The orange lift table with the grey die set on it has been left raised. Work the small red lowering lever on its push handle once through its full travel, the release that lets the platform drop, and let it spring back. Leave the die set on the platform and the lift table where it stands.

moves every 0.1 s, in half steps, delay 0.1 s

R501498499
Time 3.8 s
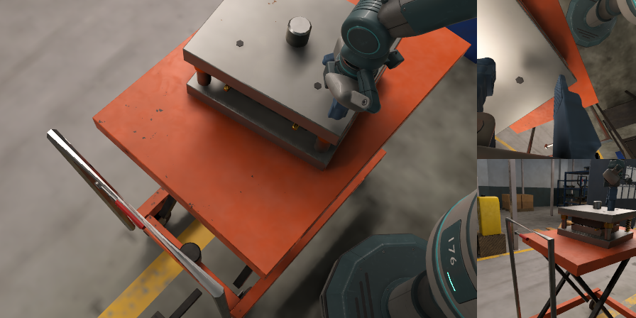C566 R555709365500600500506500400090e609574330

R496488496499502501500
R488474492496504501500
R471456486491508503500
R454444480487512504500
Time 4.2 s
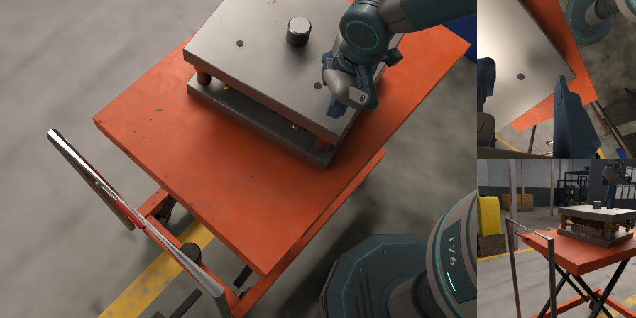C566 R553706364499600498504498400090e609574329

R430442475483516508500
R412450470478518509500
R399466465476522509500
R394480462473524509489
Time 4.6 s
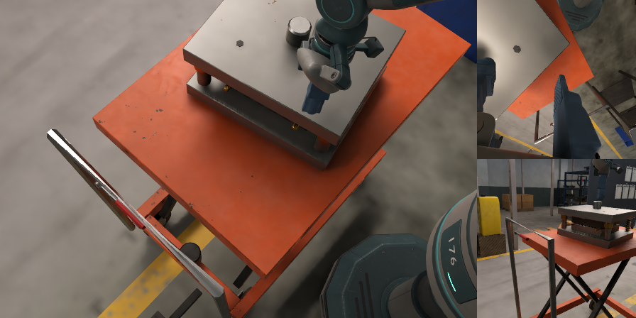C566 R538695359494599486493486401090e608574329

R394496462471526510500
R397508465471526513478
R401518467471526513500
R404526467473526512490
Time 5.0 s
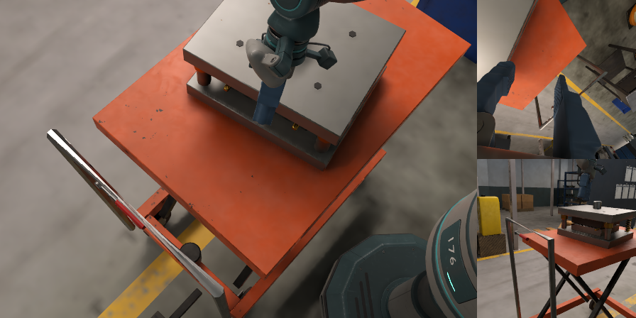C566 R517695352484594470477467408068e598581333

R405532465473526512500
R406538467471528513489
R408544465471528513500
R408550465473526512500
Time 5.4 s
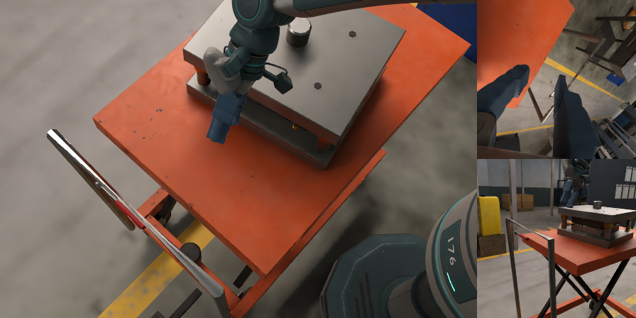C566 R497702346471585456465448422047e586591337

R408554463473526512500
R411560463474526510500
R422560463477522510500
R435558465481518509500
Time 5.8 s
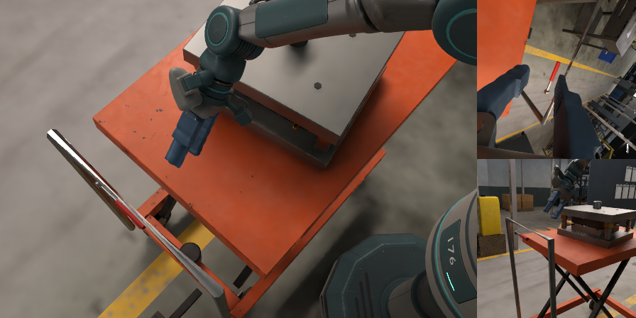C566 R478713339458574447457433440047e575605340

R452548471487514507500
R468540478491512505500
R485524484
hold
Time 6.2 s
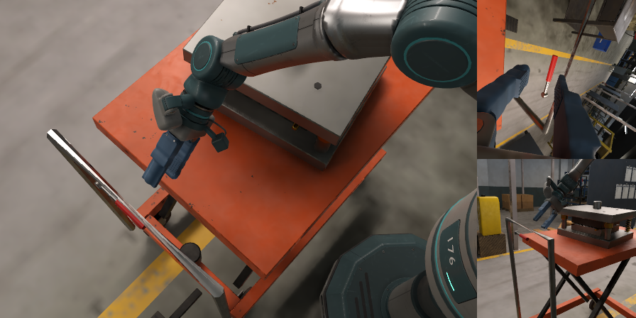C566 R469723333451567445455426450047e567616340

R501500499
hold
hold
hold
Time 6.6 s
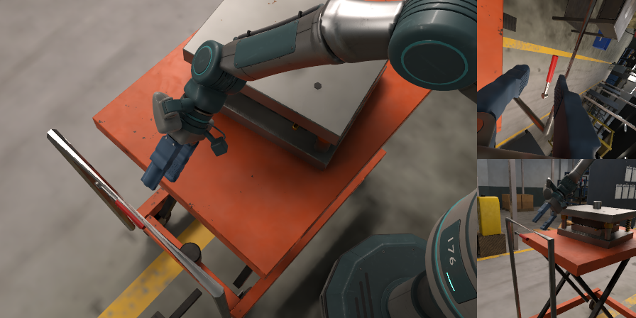C566 R468723333450567445455426450047e566617340

hold
R504496496
R504494496
R504494496
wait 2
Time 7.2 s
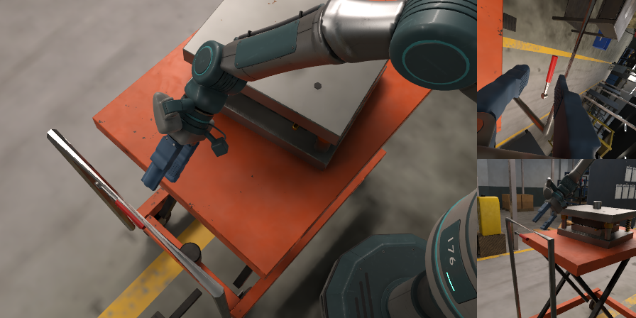C566 R469723333450567445455426450047e566616340

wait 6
R496510493496500504500
R491524487491498508500
R484542480487498512500
R478544474484500515500
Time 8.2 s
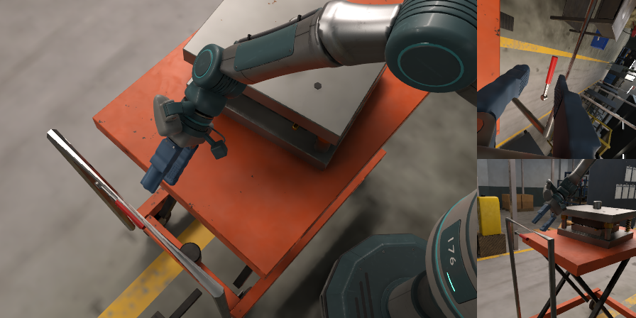C566 R468726332449564443457423452047e565620341

R474544467481500518500
R472536464481500518500
R473524465482502516500
R474514467484502515500
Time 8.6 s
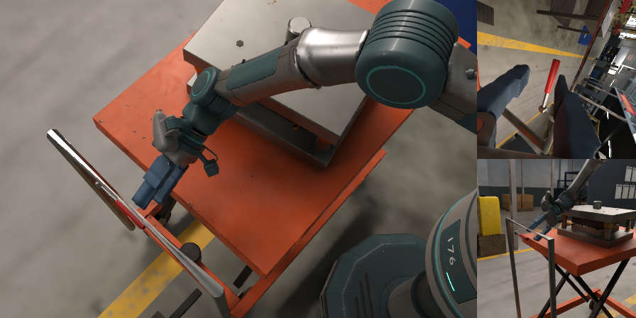C566 R462735326443551435466414462047e560633342

R480508472488500511500
R485508478493500507500
R491510487
R499520493
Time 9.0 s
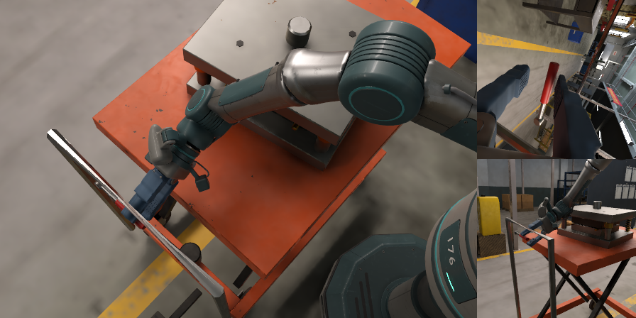C566 R457738321440541432473409469047e557641341

R500528500
R501540501
R501548501
R501544501
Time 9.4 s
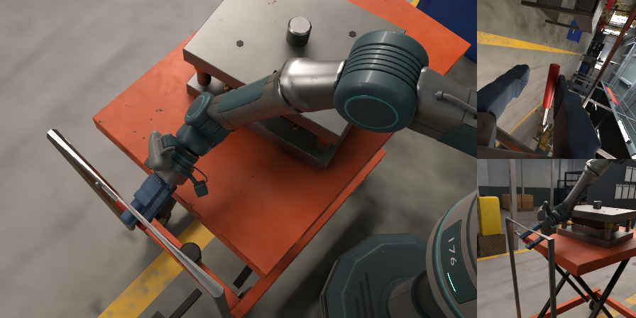C566 R457742320439540431474408470047e556646341

R503536500
R504530499
R506522497
R507518499
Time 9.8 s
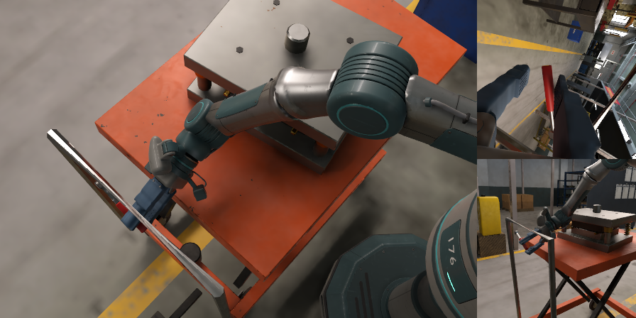C566 R456748320439540431474408470047e555652341

hold
hold
hold
hold
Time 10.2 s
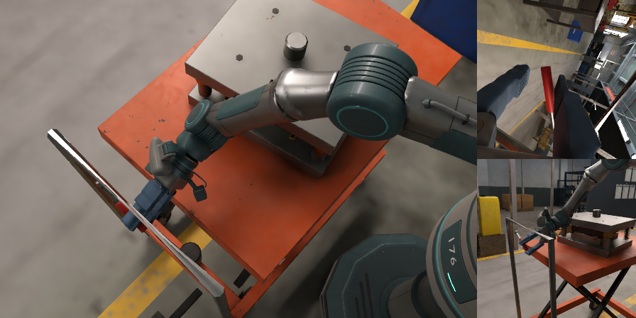C566 R456748320439540432475408470047e555653341

hold
hold
hold
hold
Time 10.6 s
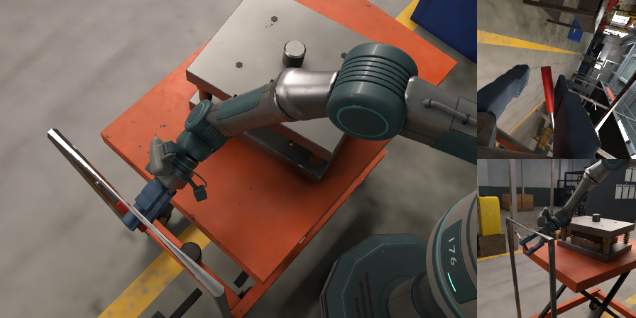C566 R456748320439540432475408470047e555653341

hold
hold
hold
hold
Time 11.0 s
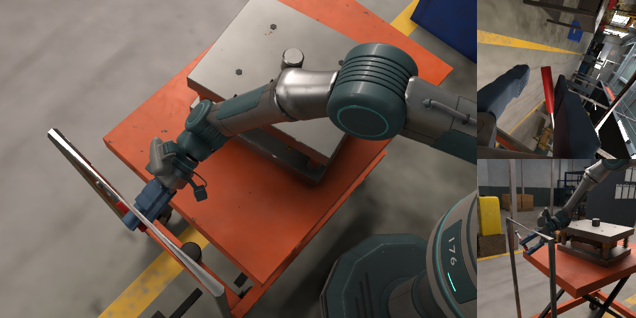C566 R456748320439540432475408470047e555653341

hold
hold
hold
hold
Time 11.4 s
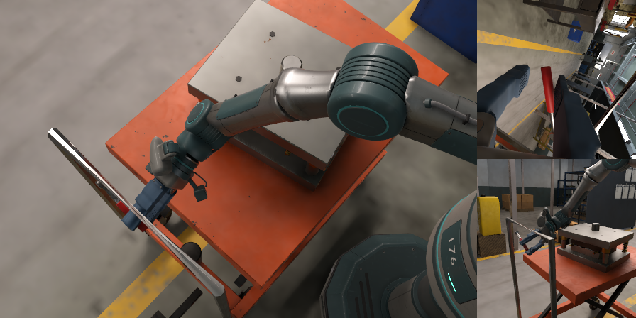C566 R456748320439540432475408470047e555653341

hold
hold
hold
hold
